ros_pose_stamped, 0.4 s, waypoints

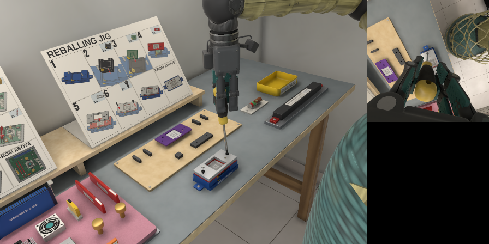R 520 -81 207, 0 0 -100, -84 54 0, 31. Camera 32 380 570, 70 -48 -53, -60 -79 -9
pose: {position: {x: 0.5198, y: -0.0815, z: 0.2067}, orientation: {x: -0.482, y: 0.876, z: 0.002, w: 0.000}}
gripper: {position: 0.0309}

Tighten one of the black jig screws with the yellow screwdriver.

pose: {position: {x: 0.5203, y: -0.0819, z: 0.2061}, orientation: {x: -0.117, y: 0.993, z: 0.006, w: -0.002}}
gripper: {position: 0.0228}
